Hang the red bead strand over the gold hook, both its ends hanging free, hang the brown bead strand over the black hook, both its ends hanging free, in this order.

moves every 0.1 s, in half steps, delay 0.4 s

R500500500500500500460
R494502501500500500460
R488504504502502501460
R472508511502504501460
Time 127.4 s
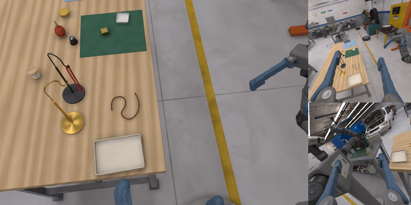C565 R570634315428507431439541568124e635706330 L504592258501529596593536488124e442628185

R456514518504508500460
R435522525506510501460
R414528532509514501460
R394534538509516501460e467504501
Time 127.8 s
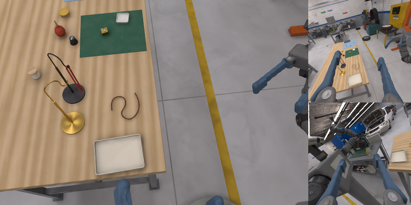C565 R569635315428507431439541568084e635706330 L504592258501529596593536488124e442628185

R380538546511520502470e458506500
R369542548511520502500
R365544551512522503500
R365546551512522503500
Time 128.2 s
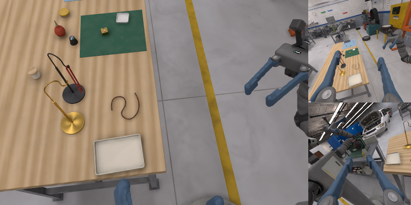C565 R559638319424509435443538572044e633706330 L504592258501529596593536488124e442628185

R364546552512524503500e444506496
R364544552512524503500e439506493
R362546551512524503500e433504491
R362544551512524503500e433502491
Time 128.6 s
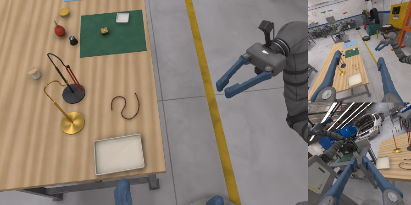C565 R539644326418511443449533580016e626706331 L504592258501529596593536488124e442628185

R362546551512524503500e429500489
R364544552512524503500e427498488
R364544552513524501500e425498484
R364544552513524501500e422494482
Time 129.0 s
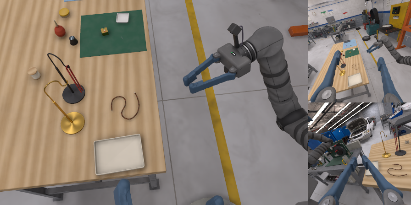C565 R517651334412513454459527587016e617707330 L504592258501529596593536488124e442628185

R364544552512524503500
R362544551512522503500
R362546551512522503500
R364544552512524503500e413482474
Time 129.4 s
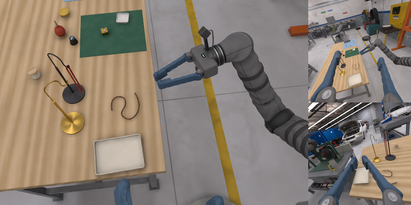C565 R496658342407515465469520593016e606706328 L504592258501529596593536488124e442628185

R364544552512524503500e411478469
R365544551512524503500e408472466
R365544551513524501500e407464468
R369544548512524500500e409458469
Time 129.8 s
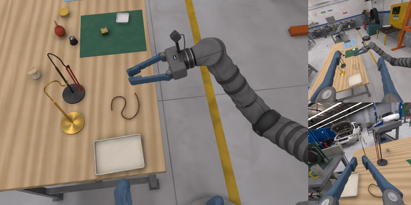C565 R474665350404515476478514597016e593704326 L504592258501529596593536488124e442628185

R376540545511522502500e412450471
R390536540511520502500e421448475
R408530535509516501500e433448479
R431524528507514500500
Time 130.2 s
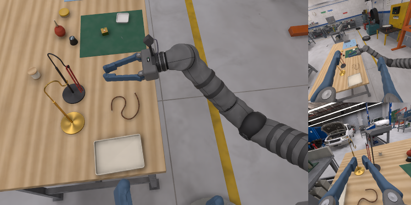C565 R453672358402515489490507599016e579700322 L504592258501529596593536488124e442628185

R451518519504510500500
R469512512
hold
R493504503500504500500
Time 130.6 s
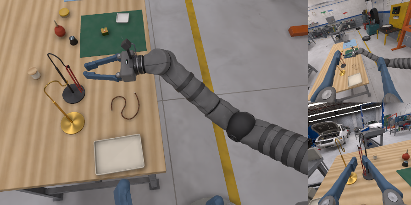C565 R436677365401514498498502600016e566692318 L504592258501529596593536488124e442628185

hold
hold
hold
hold
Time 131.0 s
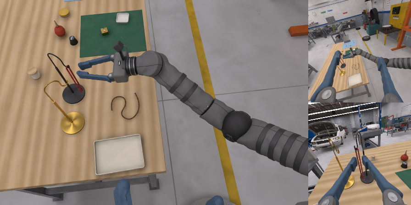C565 R431679366401514502502500600016e562687317 L504592258501529596593536488124e442628185

R497500501
R494500501
R487502502
R482502503
R475504503
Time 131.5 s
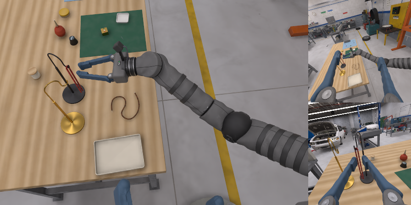C565 R431679366401514503503500600016e561687316 L504592258501529596593536488124e442628185

R473504502
R473506502
R475504503
R480504502
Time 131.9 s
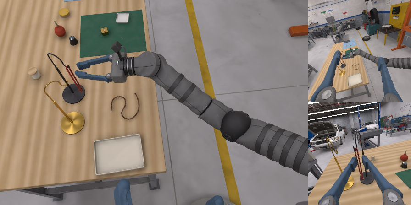C565 R429680367401514503503500600016e560685316 L504592258501529596593536488124e442628185

R483502501
hold
hold
hold
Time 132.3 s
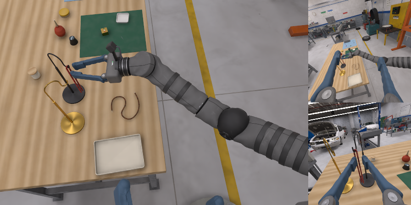C565 R425680367401514503503500600016e557680316 L504592258501529596593536488124e442628185

hold
hold
hold
hold
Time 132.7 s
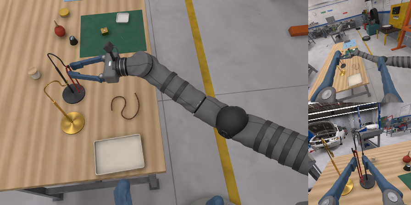C565 R423681367401514503503500600016e555676316 L504592258501529596593536488124e442628185

hold
hold
hold
hold
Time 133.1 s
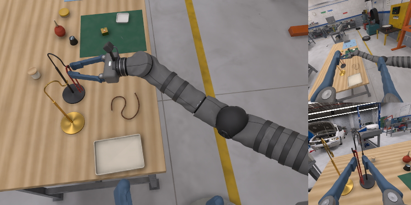C565 R423681367401514503503500600016e555676316 L504592258501529596593536488124e442628185

hold
hold
hold
hold
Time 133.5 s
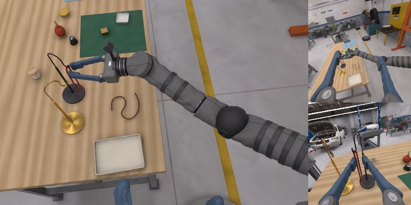C565 R423681367401514503503500600016e555676316 L504592258501529596593536488124e442628185

hold
hold
hold
hold
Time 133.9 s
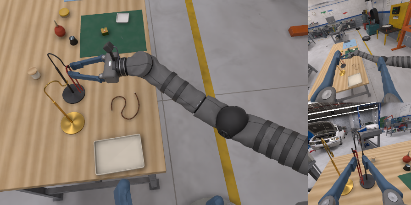C565 R423681367401514503503500600016e555676316 L504592258501529596593536488124e442628185

R500500500500500500484
hold
hold
hold
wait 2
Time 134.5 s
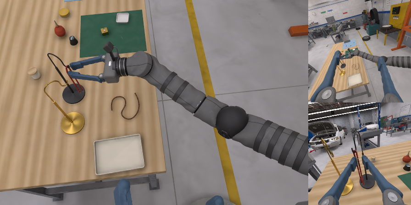C565 R423681367401514503503500600016e555676316 L504592258501529596593536488124e442628185

hold
hold
hold
hold
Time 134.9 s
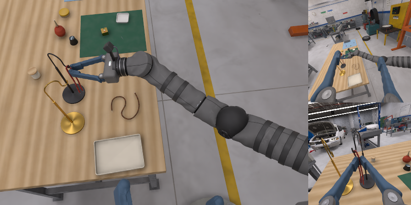C565 R423681367401514503503500600003e555676316 L504592258501529596593536488124e442628185

hold
hold
hold
hold
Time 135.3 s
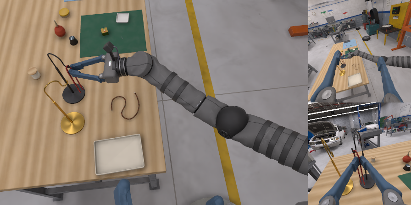C565 R423681367401514503503500600003e555676316 L504592258501529596593536488124e442628185

hold
hold
hold
hold
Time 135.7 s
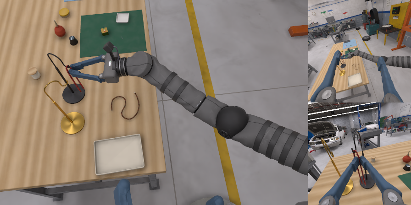C565 R423681367401514503503500600003e555676316 L504592258501529596593536488124e442628185

hold
hold
hold
hold
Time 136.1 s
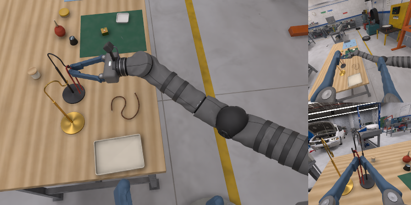C565 R423681367401514503503500600003e555676316 L504592258501529596593536488124e442628185

hold
hold
hold
hold
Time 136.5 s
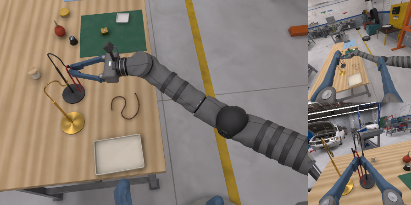C565 R423681367401514503503500600003e555676316 L504592258501529596593536488124e442628185

hold
hold
hold
hold
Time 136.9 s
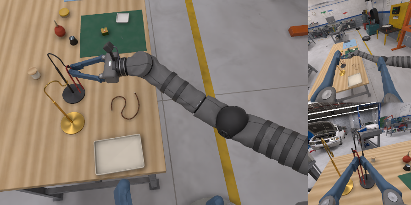C565 R423681367401514503503500600003e555676316 L504592258501529596593536488124e442628185

hold
hold
hold
hold
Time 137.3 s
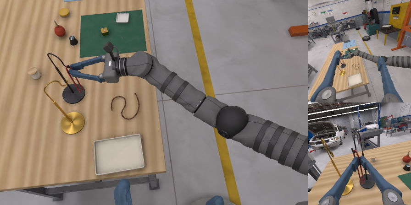C565 R423681367401514503503500600003e555676316 L504592258501529596593536488124e442628185

hold
hold
hold
hold
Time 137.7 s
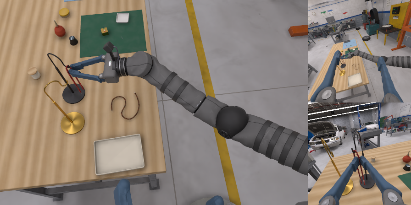C565 R423681367401514503503500600003e555676316 L504592258501529596593536488124e442628185

hold
hold
hold
hold
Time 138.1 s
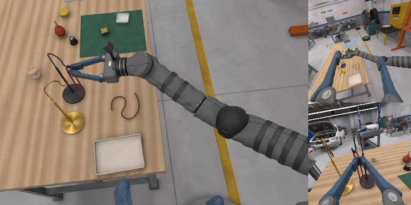C565 R423681367401514503503500600003e555676316 L504592258501529596593536488124e442628185

R503498502
R506496506
R511492512499502497500
R514486516496504495500
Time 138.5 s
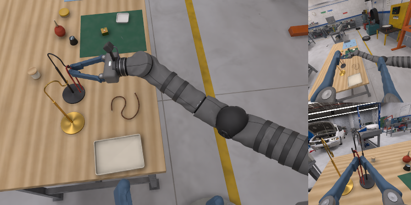C565 R423681367401514503503500600003e555676316 L504592258501529596593536488124e442628185

R517472518492508490500
R518458516488510485500
R515444509484514481500
R513434501480518476500
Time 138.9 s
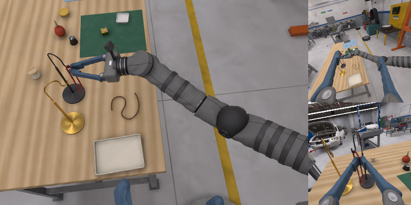C565 R424680368401514503503500600003e555677317 L504592258501529596593536488124e442628185

R507432488477522472500e500454526
R504432479475524468500e496436528
R500442469473526467500e491422525
R499452460473526467500e485414517
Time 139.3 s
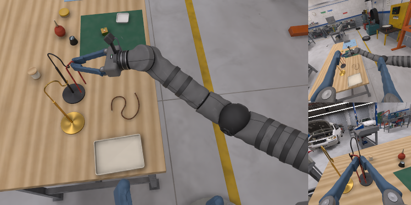C565 R426676370402519506507504600003e557677319 L504592258501529596593536488124e442628185

R502466454473526467500e482414510
R509476456473526467500e482414506
R518486459473526467500e486414503
R525492464473526467500e487416502
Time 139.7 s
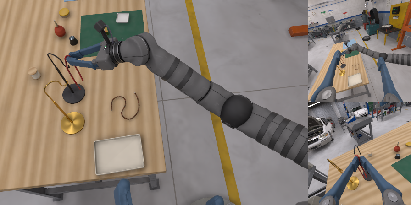C565 R427665368407535513519514597003e557669323 L504592258501529596593536488124e442628185

R531496470474522470500e491420499
R529498476479520473500e492428497
R524498484482514479500e493442496
R516498489488510485500e494456494
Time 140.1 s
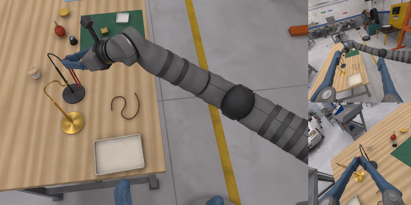C565 R428660361419555520538524589003e555656324 L504592258501529596593536488124e442628185

hold
R505500496
hold
hold
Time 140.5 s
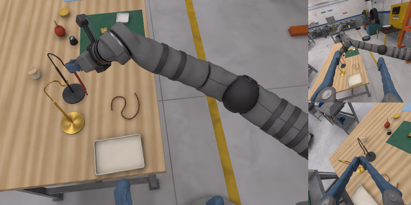C565 R432659356430569522552527581003e553645324 L504592258501529596593536488124e442628185

hold
hold
hold
hold
